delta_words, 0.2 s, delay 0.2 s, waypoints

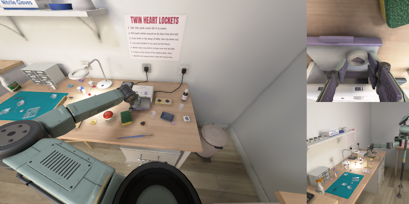R -129 543 538, 3 83 56, -100 -1 7, 41. Base. Head 4 45. Camera 581, 0 71 71, 100 0 0

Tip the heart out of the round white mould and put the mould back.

R right 10 up 60 near 20 tipaway 0 close 6 B499499500
